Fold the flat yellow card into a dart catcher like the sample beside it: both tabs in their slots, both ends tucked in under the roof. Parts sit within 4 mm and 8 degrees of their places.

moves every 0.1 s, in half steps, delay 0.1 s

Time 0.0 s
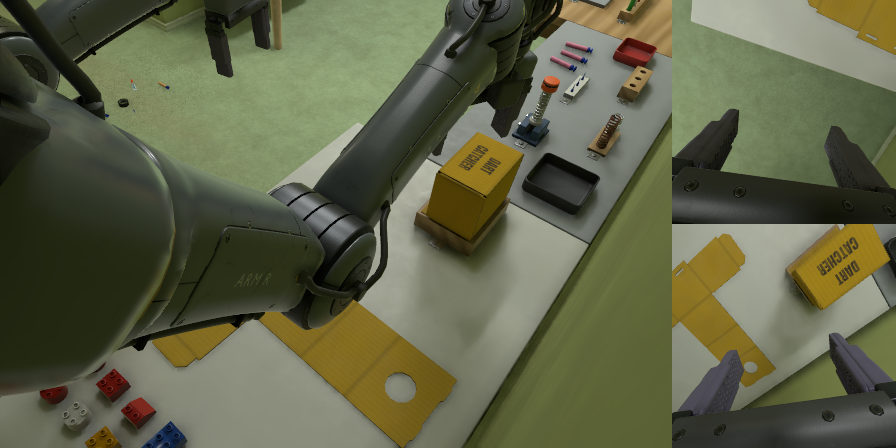C549 R551611386499600505592499538094e500583314 L468625452506600498447502415094e409586383

hold
B500501498
B500505494
B500509487
B500514480
B500518474
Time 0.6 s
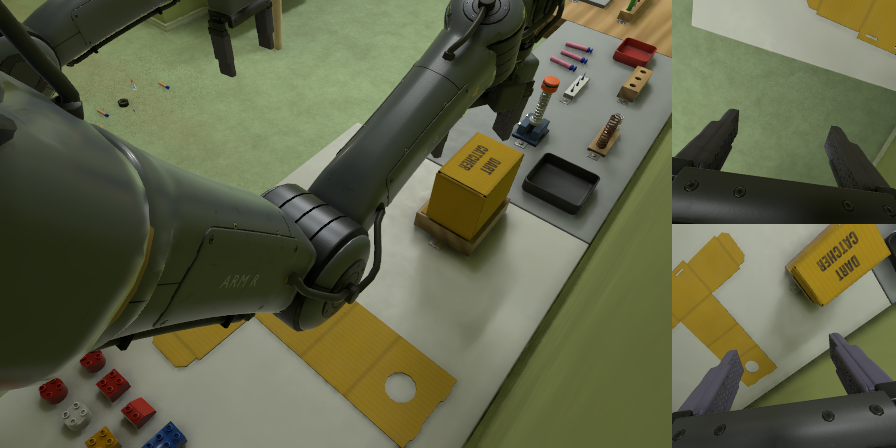C549 R552611384499600505593499536094e498583314 L470625452506600498445502417094e409586385

B501523468
B501527462
B501531456
B502535450
B502538445
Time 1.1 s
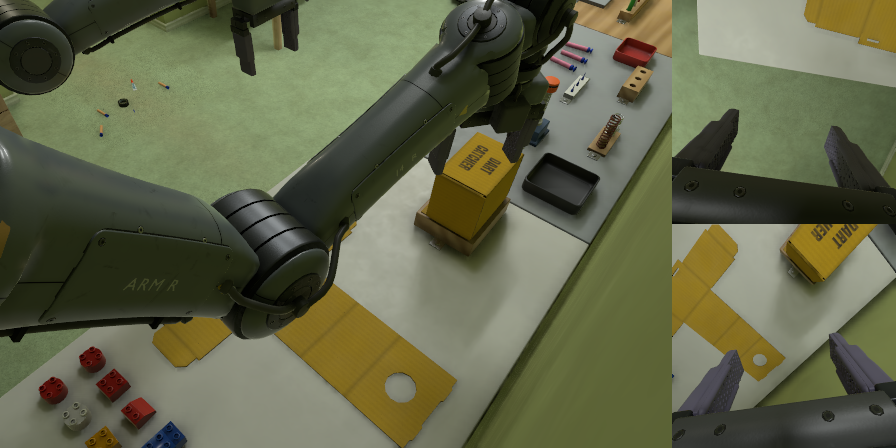C549 R552611374500600505597499522094e490583312 L481625453505600497434502425094e411586394

B502542440
B503545436
B503548432
B503550428
B504552425
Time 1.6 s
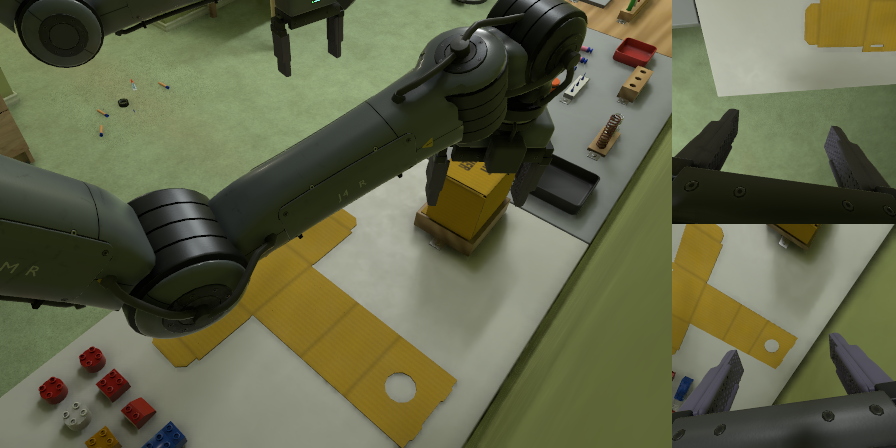C549 R548611357502600505600499498094e474583312 L499625451505600496418502443094e416586410

B504554423
B504556420
B504557418
B505558417
B505559416
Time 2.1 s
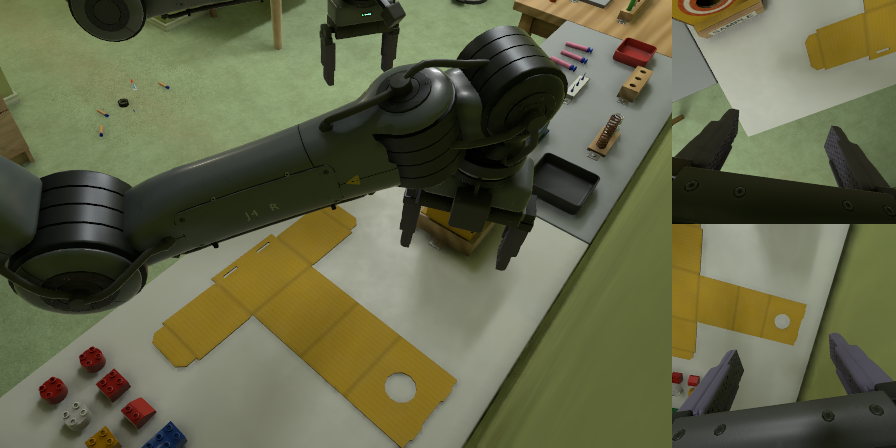C549 R539611337503600505595499468094e454583316 L519625442503600495404502471094e428586427

B505559416
B504558416
B504558417
B504557419
B504556421
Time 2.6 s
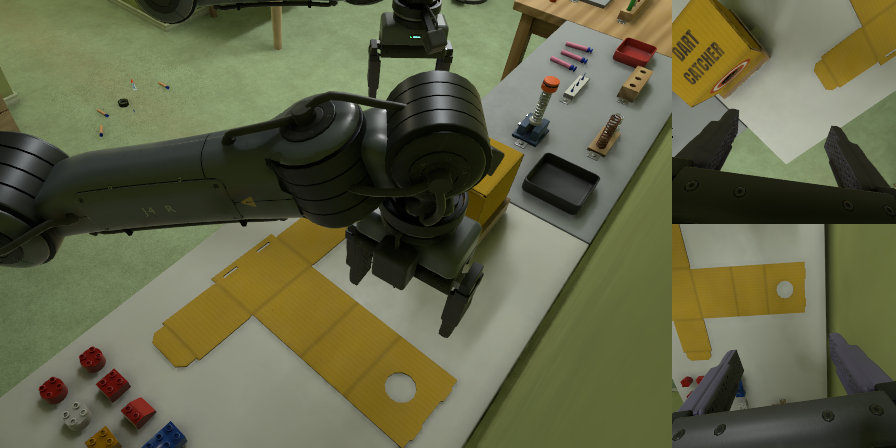C549 R523611321504600503580499440094e436583327 L537625426501600494400501503094e446586441

B504554423
B504552425
B504549428
B503547432
B502544437
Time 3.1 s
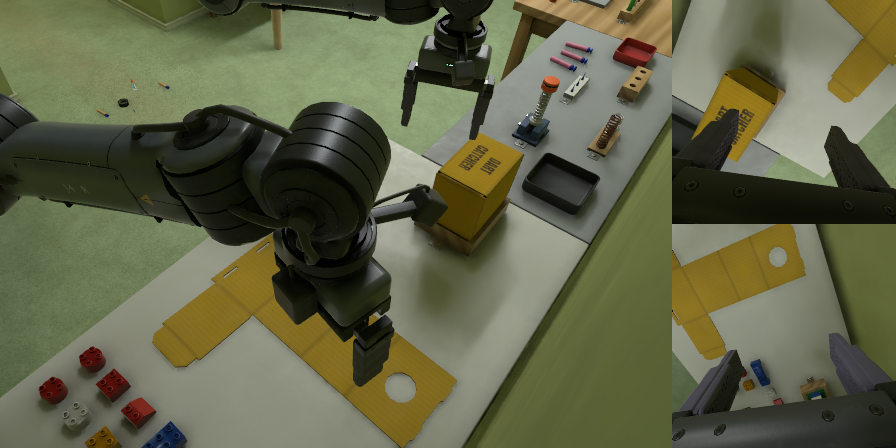C549 R505611311505600502560499420094e423583342 L549625408500600494405502531094e466586448

B502541441
B502538446
B502534451
B501530457
B501526463
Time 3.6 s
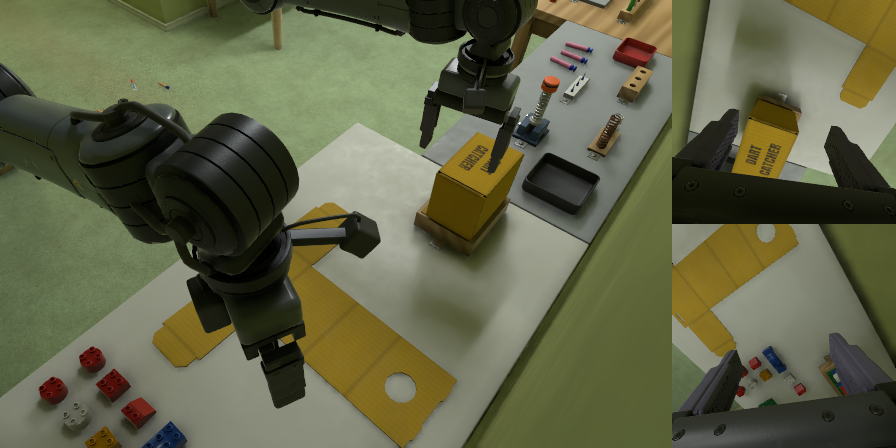C549 R490611307505600501541499409094e417583355 L553625393499600494413502550094e481586449

B501522469
B500518475
B500513481
B500509487
hold
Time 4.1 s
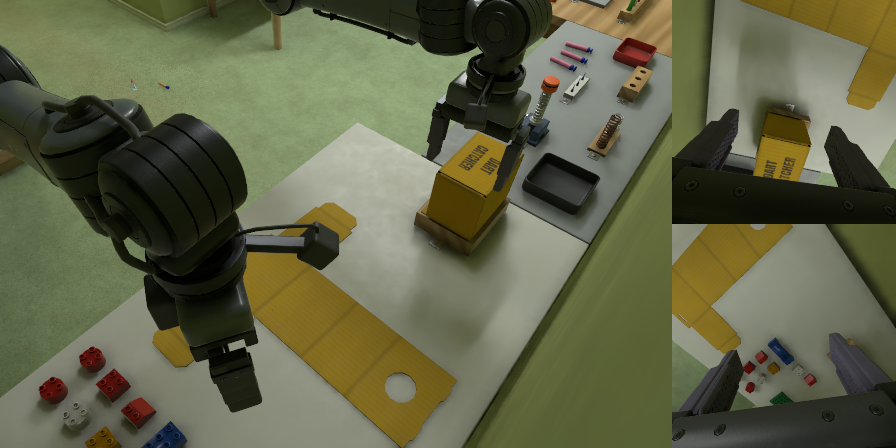C549 R483611307505600500532499405094e415583363 L554625385498600494419502558094e489586449

hold
hold
hold
hold
R508500493486498497460 L500500491501522494470
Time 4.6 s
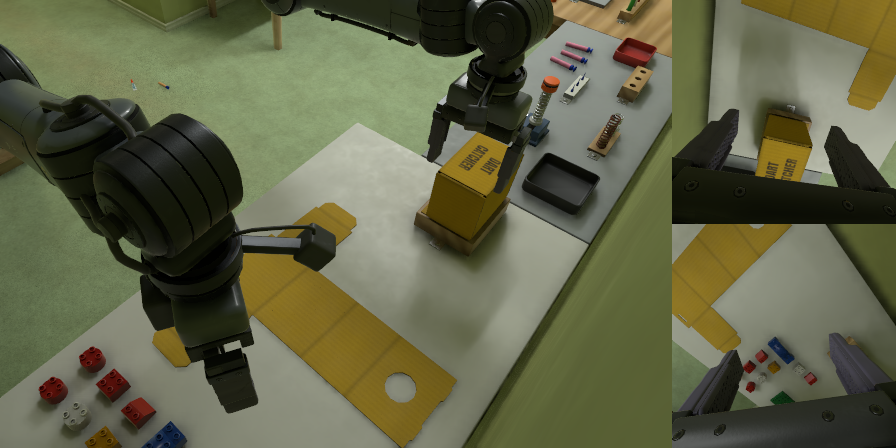C549 R482611306505600500532499405094e414583363 L554625385498600494419502559094e490586448

R518500487472496494460 L498498483502546488500
R523500487465494490460 L498496478504558484500
R525500488464490487500 L499496477505564482500
R526498489463486484500 L499496477507572483500
R528498490464482483460 L498494474508578482500
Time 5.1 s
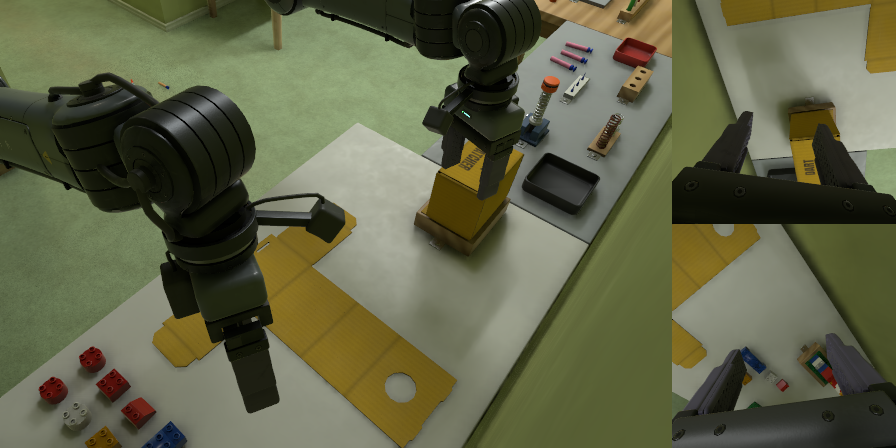C549 R488611303514595473536470412080e407587362 L554624380509600496456507590064e491586449

R530496491463476480467 L499494472512582479500
R529494493464470478500 L499494472515586476500
R530494496464466478500 L497494473519592478500
R530492498465464476500 L496494470521596478500
R530488498465460476500e438500475 L497494469521596478500
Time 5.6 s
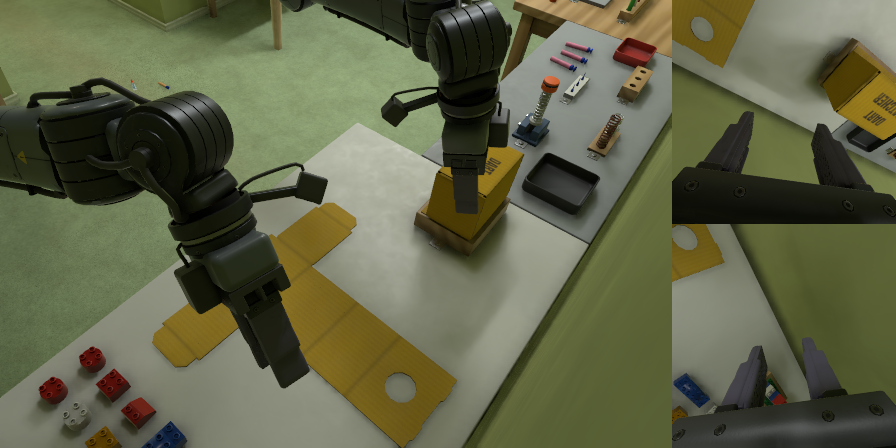C549 R496609302542576450547435440040e392590357 L553622372526596496538494592064e494585450

R531488501465458476500e439496474 L495494468523596479500
R530486503466456475500e445494476 L494492465525598479500
R531486506467454473500e450492479 L494490465525596479500
R528486506465454472500e457490479 L491490466524594481500e538468493
R526484507466456470500e466488479 L489492466525592484500e537464491
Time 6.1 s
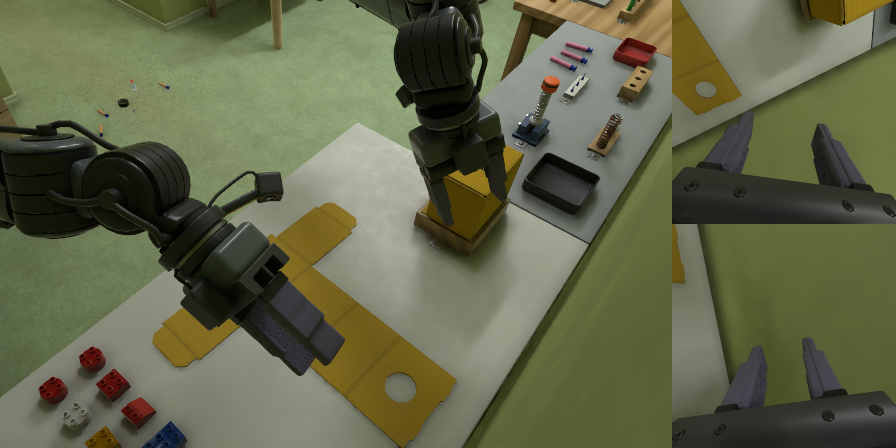C549 R505606303577546455544412485040e376589350 L552620363539591487591465522064e502580451

R524482511468456471500 L490490469527588485500
R520482513470456472500 L487490470527586485500
R516482516472456471500 L486488472527584485500
R514484517476456473500 L485488473527582485500
R512486520481456476500 L486488476527578485500
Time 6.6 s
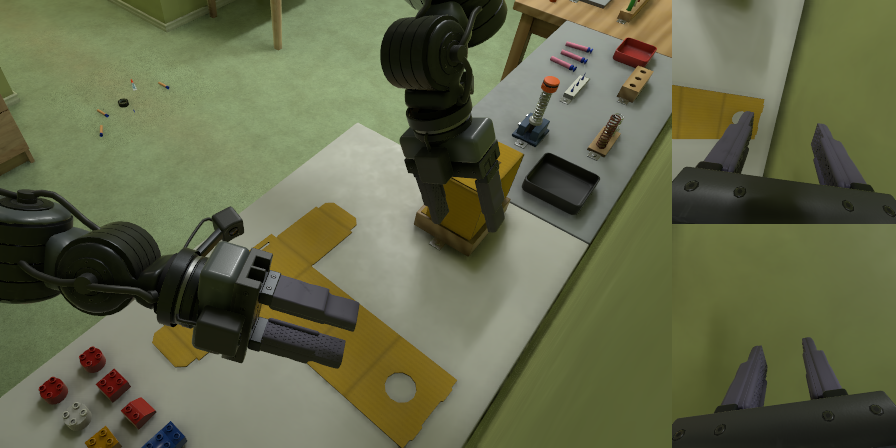C549 R510602307598513483517405525040e371585345 L548618355537590477568457441064e511570448

R511486522485456478500 L486488476527576485500
R509486521489458483500 L486490476525572484500
R506486519496460486500 L486490476525570484500
R504486518500462488500 L486490479525568484500
R501488519502466492500 L486488479523566483500
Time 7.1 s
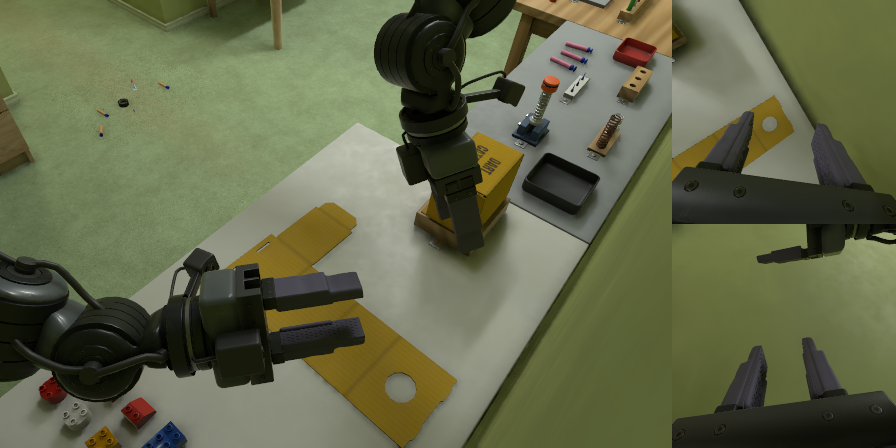C549 R512598312598496522488407535040e379578336 L544615349534590475505471404064e516559442

R500486516503470495500 L488490480520560484500
R499488515504472497500 L488490480518556485500
R499488513505474498500 L490490481517552486500
R501492514504476500500 L491492484516548488500
R501494514504480502500 L490492485514542492500
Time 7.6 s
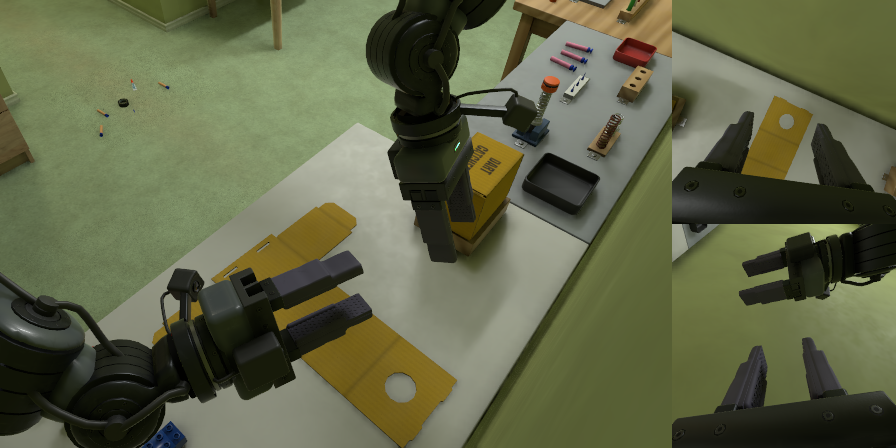C549 R512595316588491547476407527040e391568330 L541612343533590473451492413064e518551438

R499494511504484502500 L489492487511536492500
R499498506502490501500 L492496493506522497500
L498498499501508498500
L500500500
R500500500
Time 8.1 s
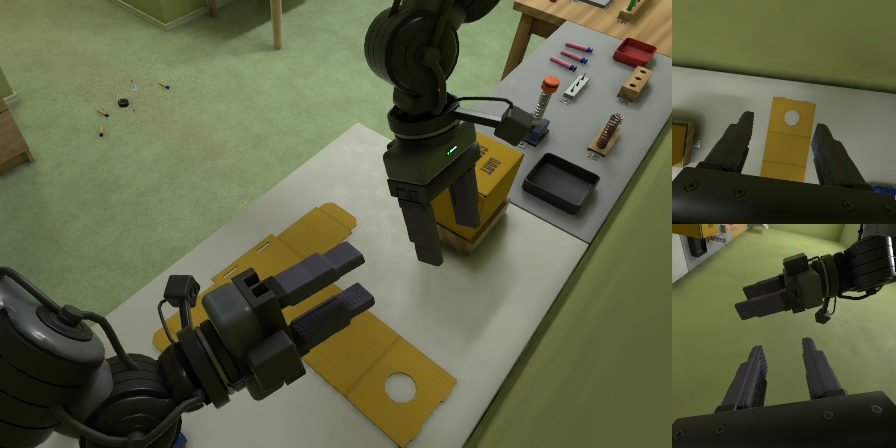C549 R512594318583491555474406523040e398562328 L539611341531590471432500426064e518548436

hold
hold
R500502500 L500502500
R500508500e496508498 L500508500e498510499
R500518500e495520497 L500518500e498522499
R499530502e496530498 L499530502e498530499
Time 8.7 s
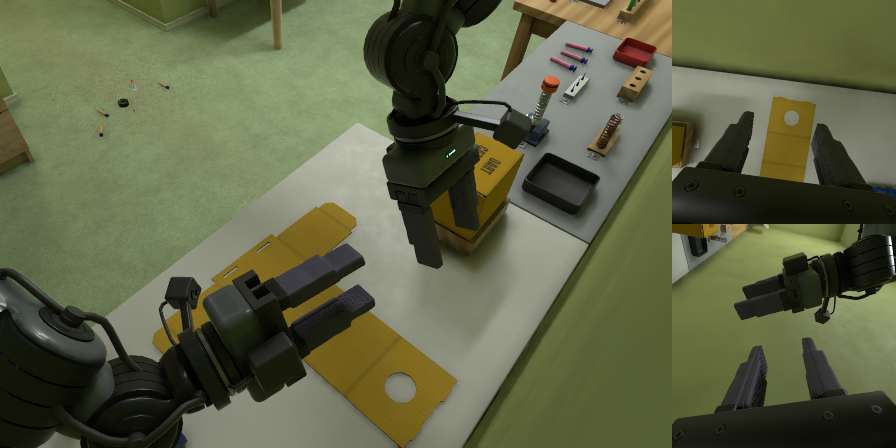C549 R512595318583491555474406523040e398563328 L539612341531590471433500426064e518549436

R500536500e500536500 L500536500e498536499
R500544500e504540502 L500544500e498540499
R500550500e507540504 L500550500e498542499
R500544500e504538502 L500544500e498540499
R501538498e500538500 L500538500e500538500
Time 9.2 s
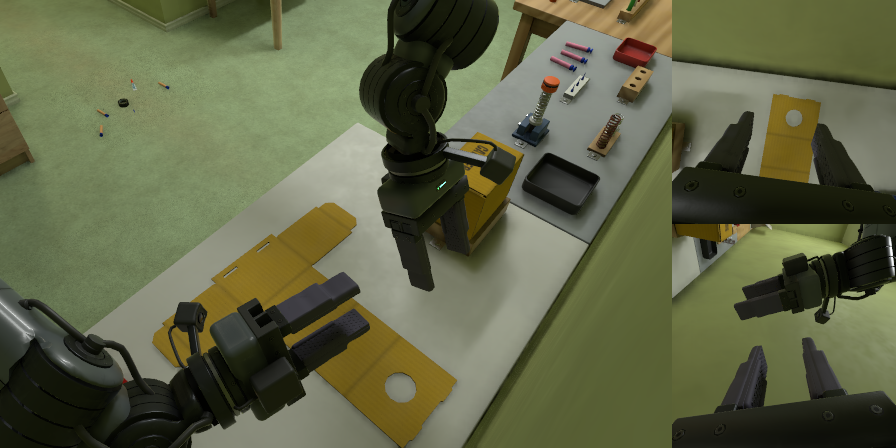C549 R512607318583491555474406523040e399572329 L539624341531591472433500426064e518559436

R501538498e500540500 L500538500e500538500
R500540500e500540500 L502540501e500540500
R500538500e500540500 L500538500e498540499
R500540500e500540500 L500538500e498540499
R500540500e500540500 L500538500e499538497
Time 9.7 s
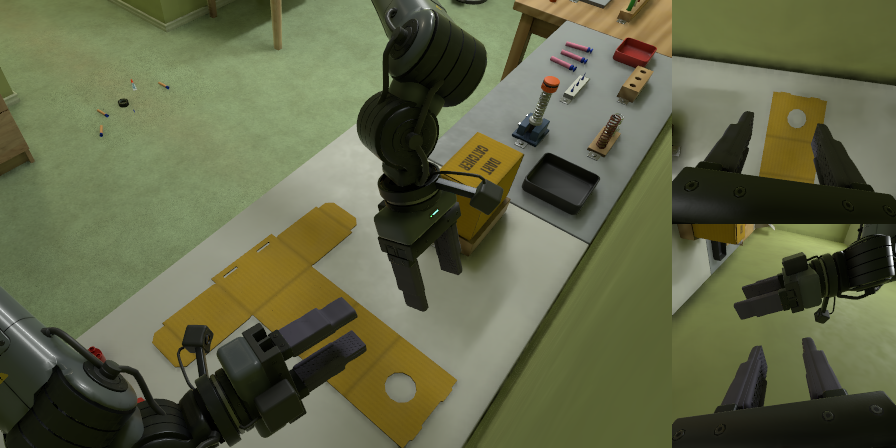C549 R512618318583491555474406523040e399583329 L539635341531591471433500426064e518570436

R499540502e500540500 L500540500e499540497
R500540500e500540500 L500540500e498540499
R500538500e498540499 L500538500e498538499
R500538500e500540500 L500538500e500538500
R500538500e500540500 L500538500e501540498
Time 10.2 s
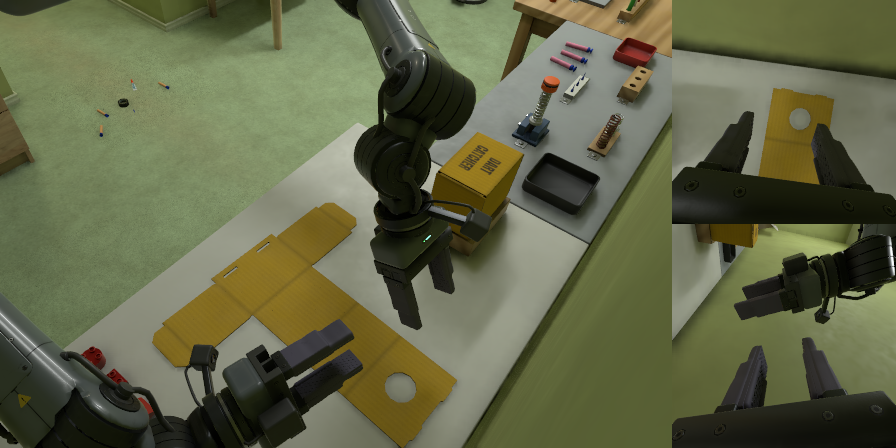C549 R512629318583491555474406523040e399594329 L539646341531591471433500426064e518581436

R500540500e500540500 L500540500e498540499
R500540500e500540500 L500540500e498540499
R500540500e500540500 L500540500e498540499
R500538500e498540499 L500538500e501538498
R500540500e498540499 L500540500e501540498
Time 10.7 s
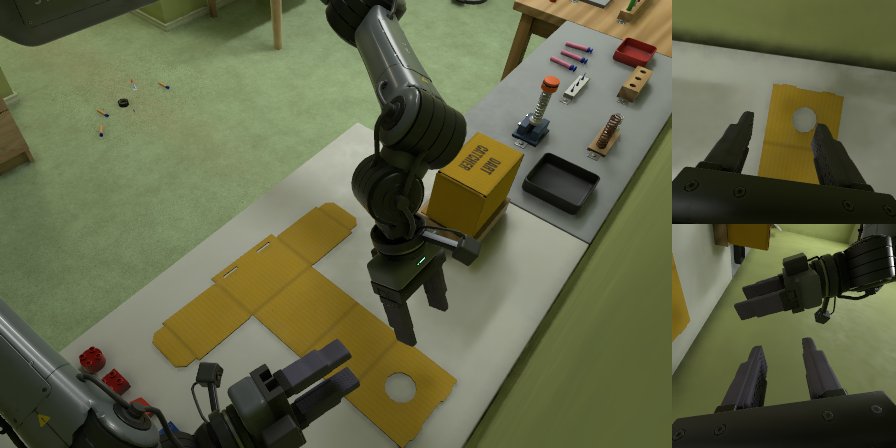C549 R512640318583491555474406523040e399605329 L539657341531591471433500426064e518592436

R500542500e500540500 L500540500e498540499
R500538500e500538500 L500538500e498538499
R500536500e500538500 L500536500e499536497
R500534500e498538499 L500534500e501538498
R500530500e493538496 L500530500e501536498
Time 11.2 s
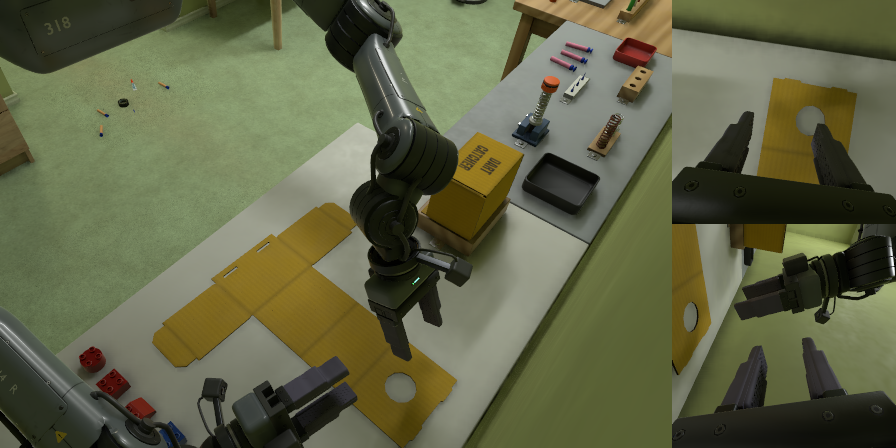C549 R512650318583491555474406523040e399616329 L539667341531591471433500426064e518602436

R500520500e493530496 L500520500e501526498
R500510500e496516498 L500510500e501514498
R501502498e500502500
Re502498501
hold
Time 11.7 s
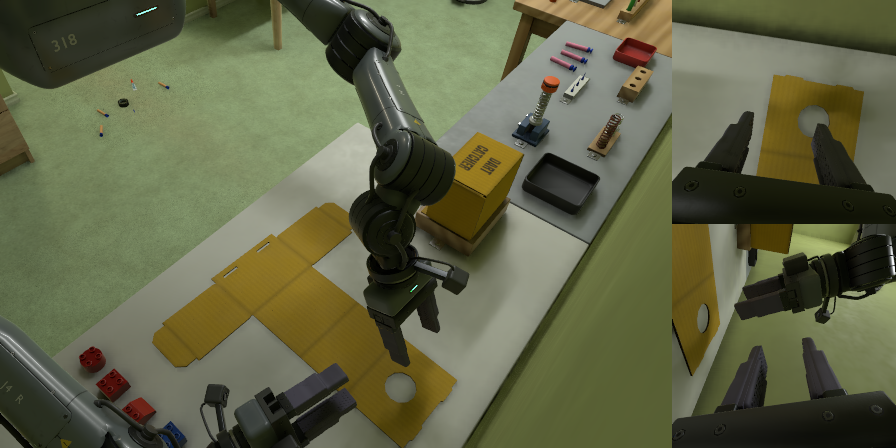C549 R512654318583491555474406523040e398622328 L539671341531590471433500426064e518608436

hold
L500504500
L507524495502500501500
L512546491
L513548489
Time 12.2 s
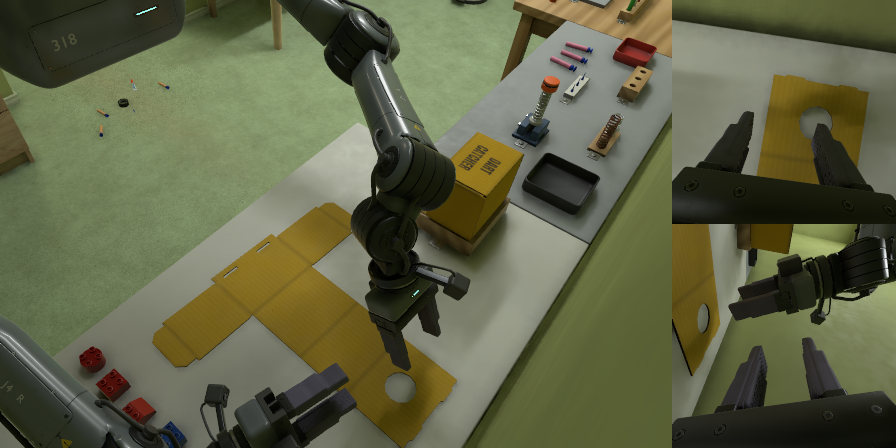C549 R512654318583491555474406523040e398622328 L540674340531591472433500426064e517608435

L512538491
L509526491
L507518495
L504510497
L500506500
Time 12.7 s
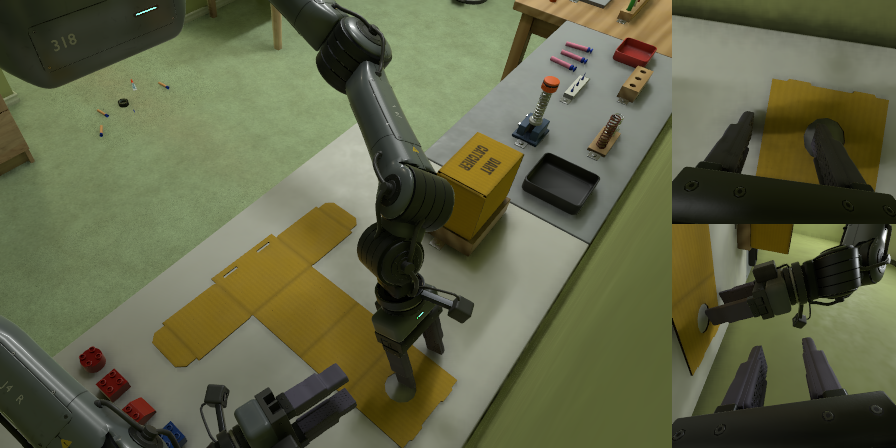C549 R512654318583491555474406523040e398622328 L543683338531591472433500426064e514609432

L500504500
hold
hold
L500504500500500500476
hold
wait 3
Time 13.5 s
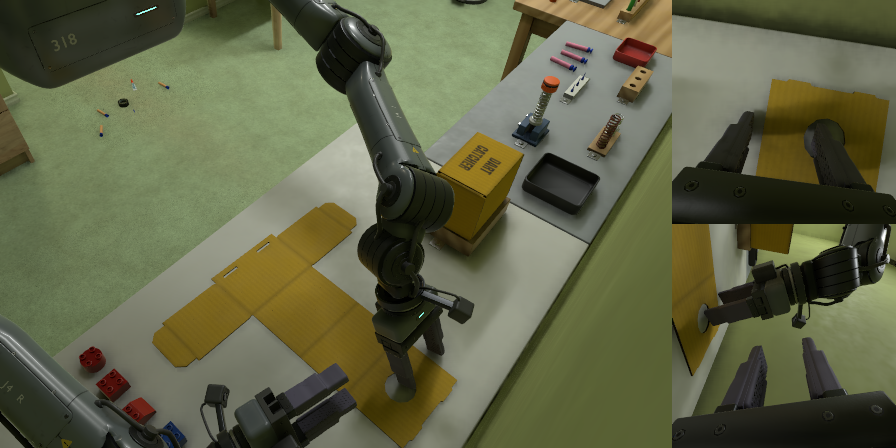C549 R512654318583491555474406523040e398622328 L543683338531591472433500426063e514610432

hold
L499502502
L499492502499500497500
L499478502496500495500
L497454501491500491500
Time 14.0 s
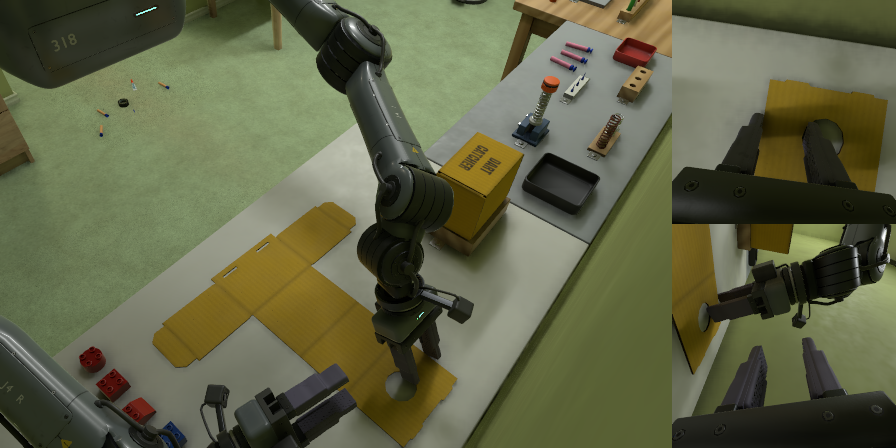C549 R512654318583491555474406523040e398622328 L543682338532591472432500426045e514610433

L498436504489500487500
L494422506485500485500
L490418510485500482500
L486422513485500482500
L484430512485500485500
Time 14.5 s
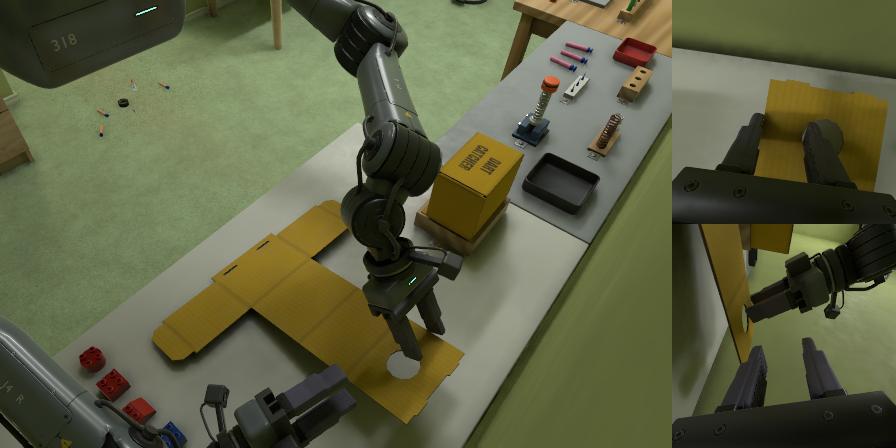C549 R512654318583491555474406523040e398622328 L541664340543582461433500426045e522609442

L488448509490500490500
L493468505495500493500
L496484503497500496500
hold
hold
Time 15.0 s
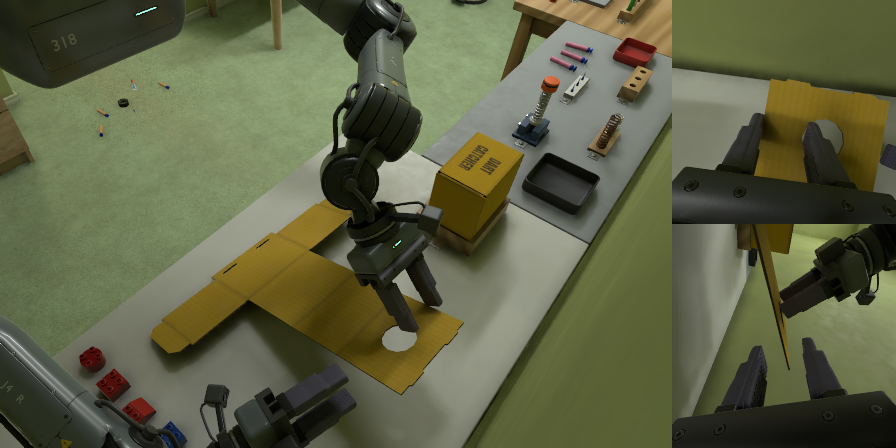C549 R512654318583491555474406523040e398622328 L538652342550574455433500426045e525608447

hold
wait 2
R517500514499500502500
R536500529
R549498536 L502500501
R549498536
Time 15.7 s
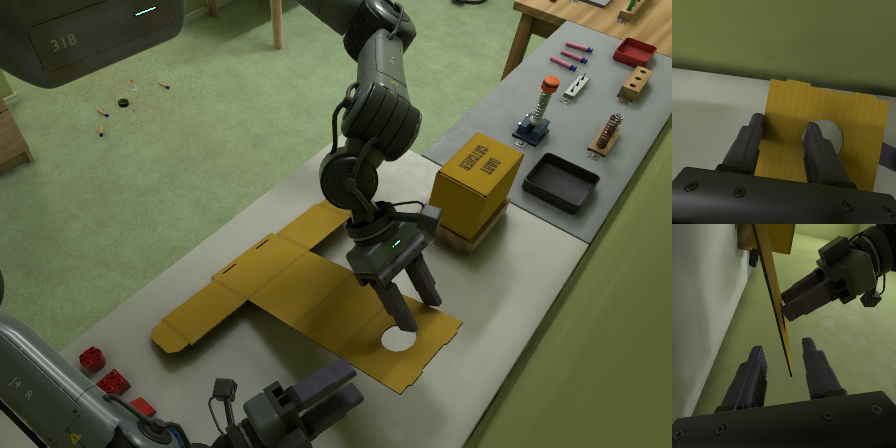C549 R516654321583492555475406523040e400622329 L538652342550574455433500426045e525608447

R543498530
R533498523
R522498514
R514498508500500500460
hold
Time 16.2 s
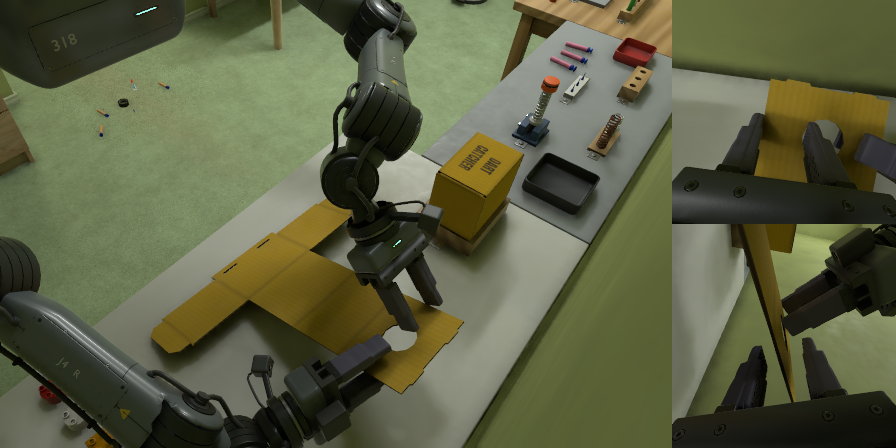C549 R526653328583491555475406523040e408622333 L539652342550574455433500426045e525608447

R502500501
hold
hold
hold
L500500500500500500511
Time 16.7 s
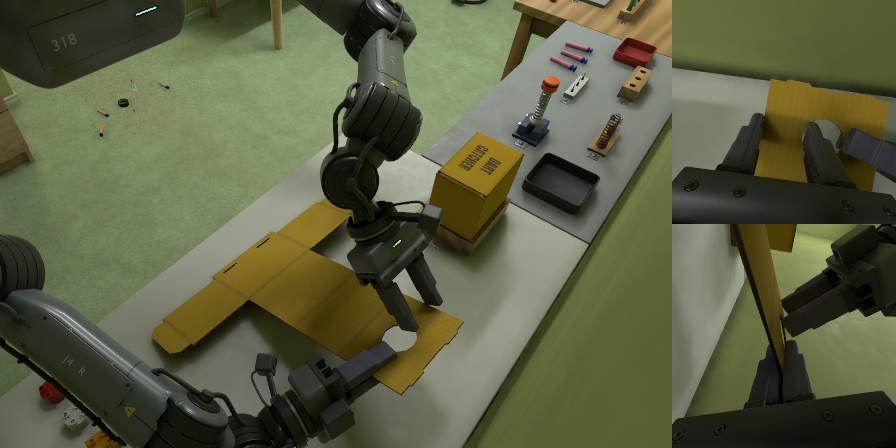C549 R527653329583491555475406523007e409622334 L539652342550574455433500426045e525608447

hold
hold
hold
hold
hold
L497496501
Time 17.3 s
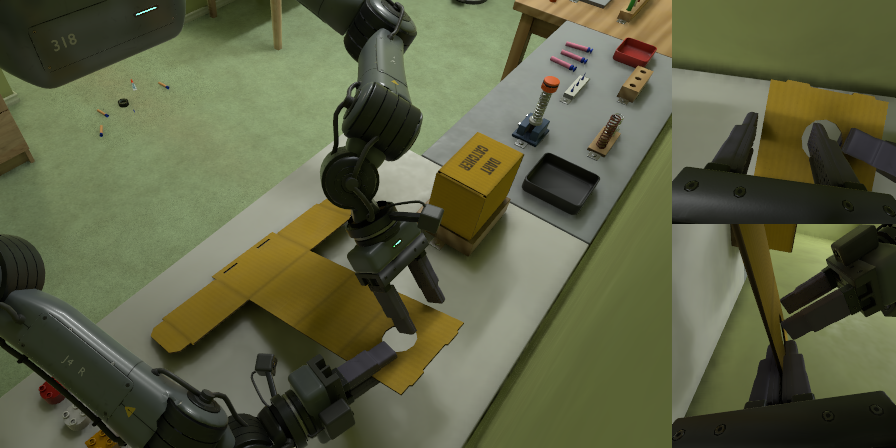C549 R527653329583491555475406523007e409622334 L539652342550574455433500426056e525608447

L486480513
L470466529500504500489
L459482555500522500500e517520553
L450508578500542500500e530530603
R497500505497500496500 L447530592502556501500
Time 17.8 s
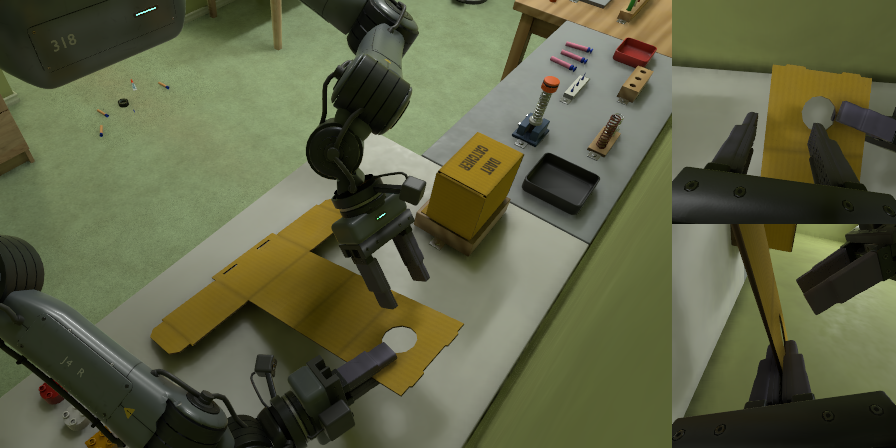C549 R527653328583492555475406523007e409622334 L531648350544574449425500434056e527610451

R497498505493500492500 L444540595502564501500
R495498504487500486500 L437546593502568501500
R495498504483500481500 L432548591500568500493
R493498505482500479500 L427550588499564502500
R493496505482500479500 L423552583499562502500
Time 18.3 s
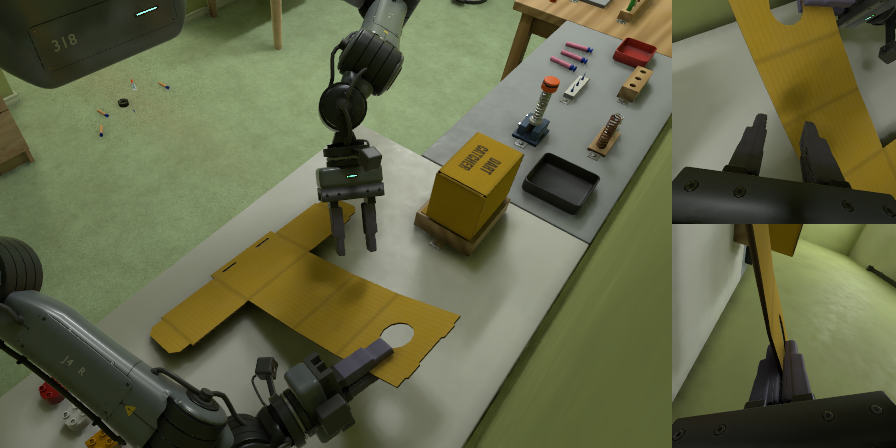C549 R526653330582488556464412533007e408623334 L515659375509574434401501487038e532614490

R493496505480500478500 L416552577499562502500
R493496505481500480500 L414554574501560503500
R493496505485500482500 L421548564502554501500
R495498504489500487500 L437542552500544500500
L469544527500524500500
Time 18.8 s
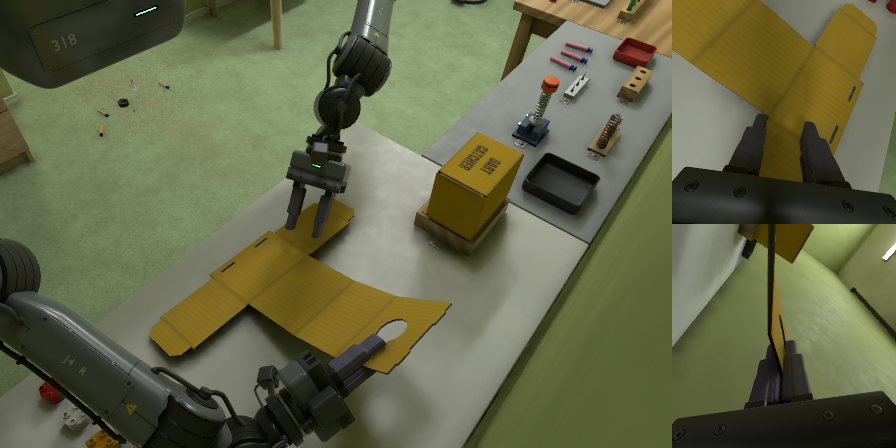C549 R524652331579483559450426546007e407623334 L494672395474575439408500539038e529613509

L498546504
L507538492
R499500497499500497500 L506528494
R501498498 L503518499502500501500
R501496498
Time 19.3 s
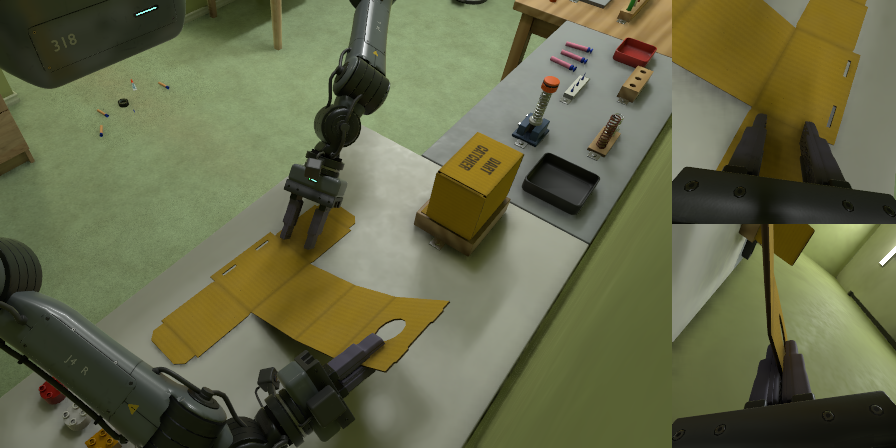C549 R524652331579483559449428546007e408623334 L492681396470574440411500546038e527616510

R501496498
hold
R500494500497500496500
R488478509491500488500
R475458521480500478500
R456438538467500464500
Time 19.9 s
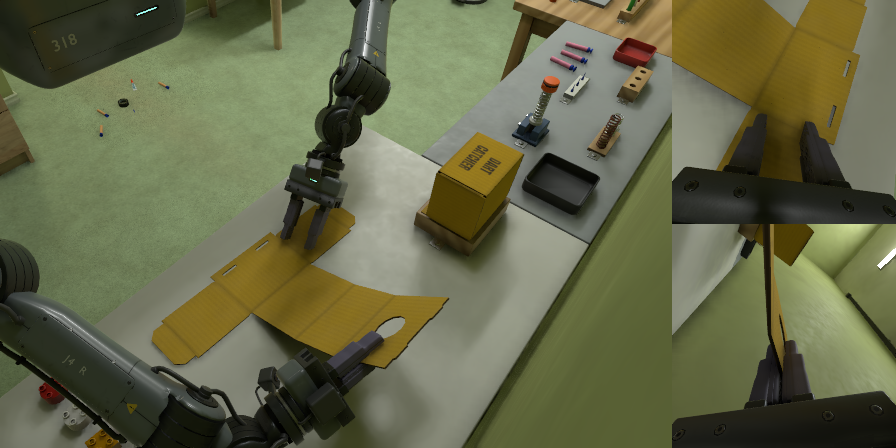C549 R523650332578482560446431549007e406624333 L492681396469574440411500546038e527616510

R444426552457498454500
R436430558454498450500
R433442559454498450500
R432454561453498449500
R432464561453498449500
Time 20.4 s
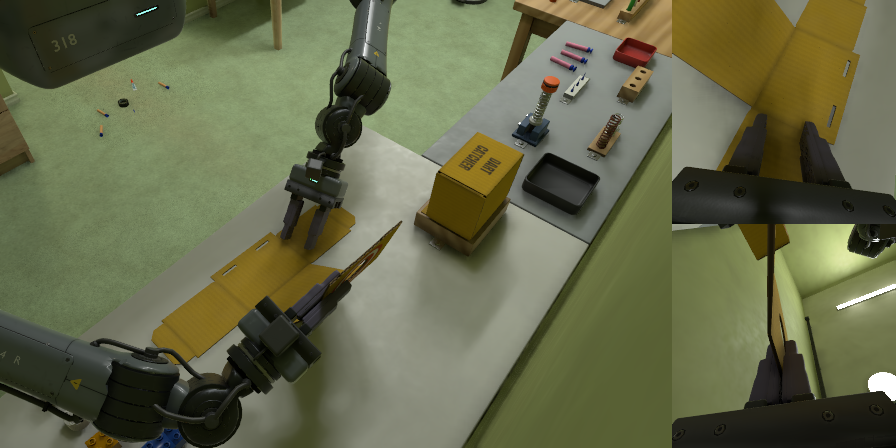C549 R509633345569475568428480566007e385624326 L492681396469574440411500546038e527616510

R433474559453498449500e453464474
R437484557453498449500
R438496555453498449500
R441504554453498449500
R443512551453500449500
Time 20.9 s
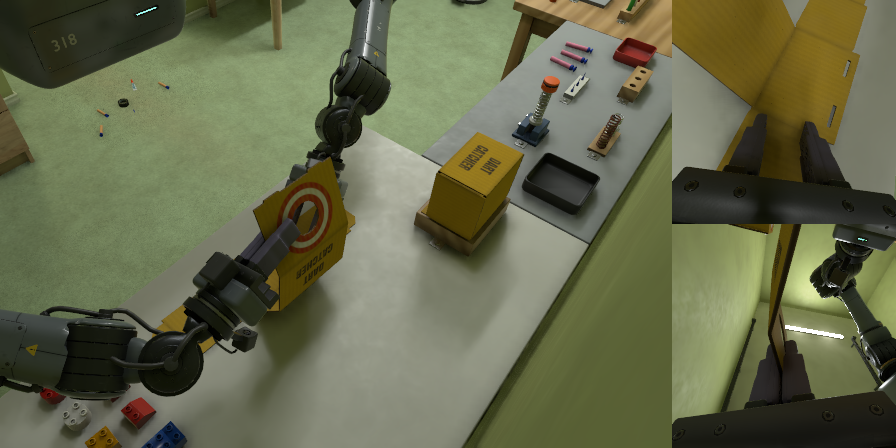C549 R491626361557477579433543561007e372616320 L492681396469574440411500546038e527616510

R446518548453500449500
R448526545453498449500
R452530542451498448500
R456536539453500449500
R459540537453500449500
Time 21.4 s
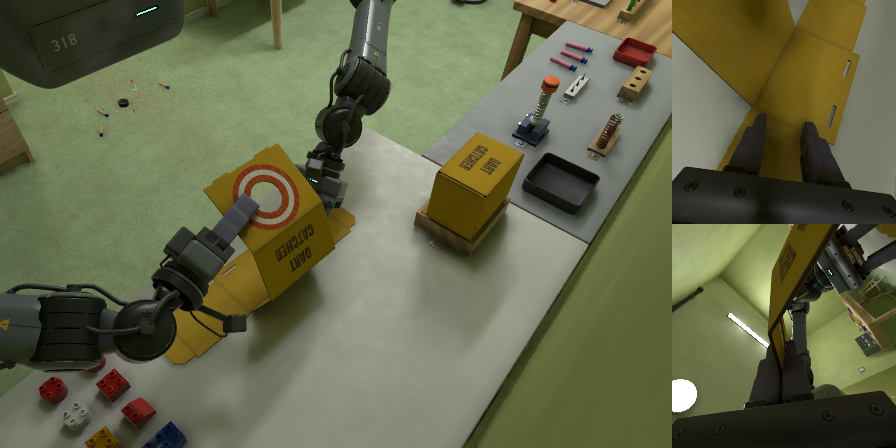C549 R477632375549489587466589530007e366606316 L492681396469574440411500546038e527616510

R464544533453498449500e497466489
R466546529453498449500
R470548525453498449500
R475550521453498449500
R482550515452498446500
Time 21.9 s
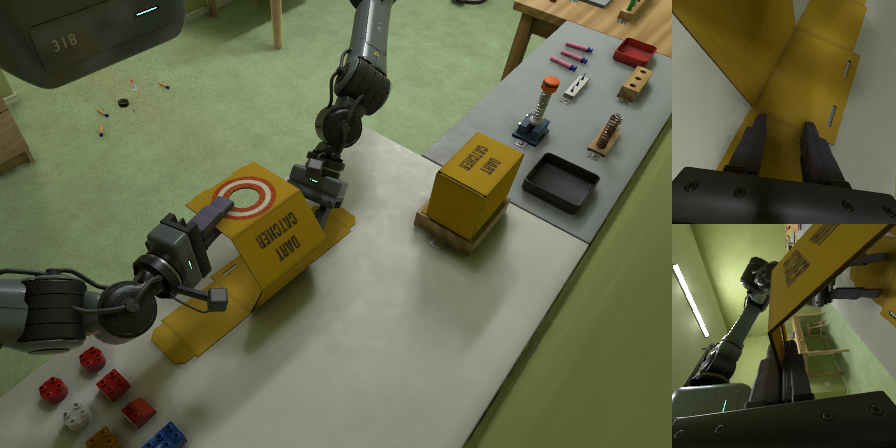C549 R467644383547505588513598488007e364599314 L492681396469574440411500546038e527616510

R487550511451498448500
R492548507453498449500
R496544503453498449500e506490497
R501540498453498449500
R505536496453498449500
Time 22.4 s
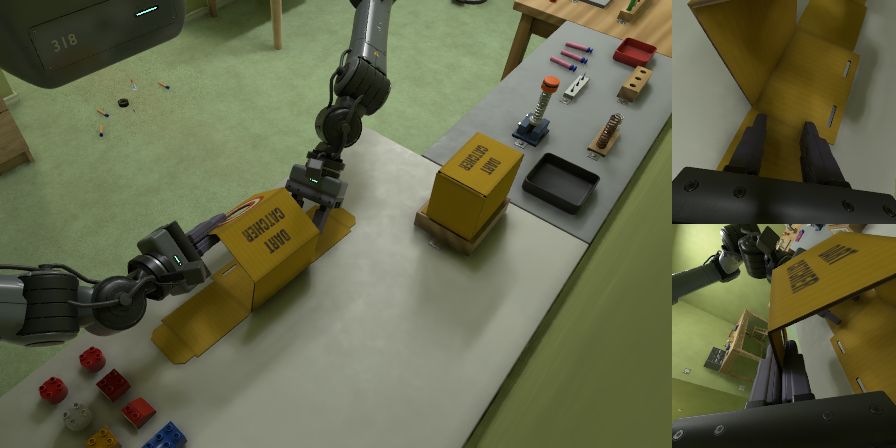C549 R464657386553519583555567450007e364598313 L492681396469574440411500546038e527616510

R507534492453498449500
R510528490454500450500
R510520490463500459500
R507510492472500471500
R502506496485500485500
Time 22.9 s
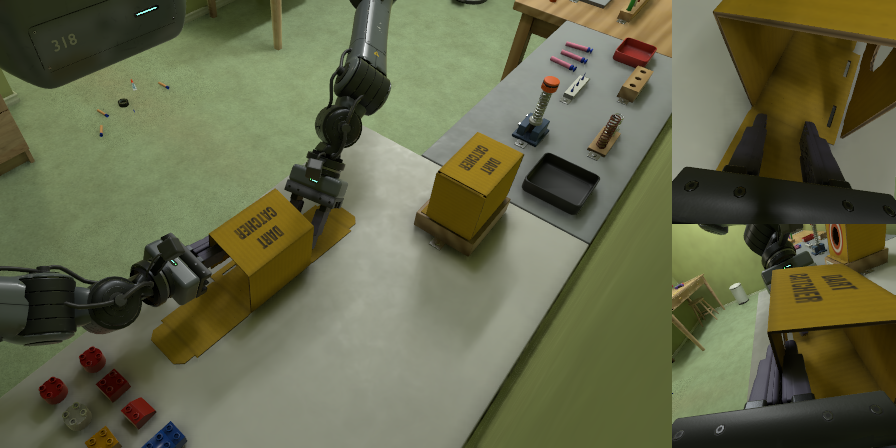C549 R467665384563525574573513433007e365599314 L492681396469574440411500546038e527616510

hold
hold
hold
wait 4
R497510501497500496500
R497518501496500495500
